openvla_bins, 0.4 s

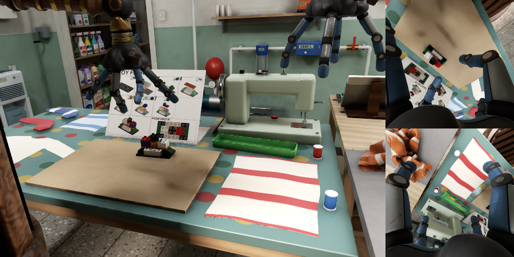R 341 -163 737, 5 94 35, -87 -13 48, 195, tips 0 -110 179, 109 0 179, 0 109 179, -109 0 179. L -192 -79 919, 5 94 35, -28 35 -89, 70, tips 0 45 177, 146 0 158, 0 -45 177, -146 0 158. Camera 1225, -5 -94 -35

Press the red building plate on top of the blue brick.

done
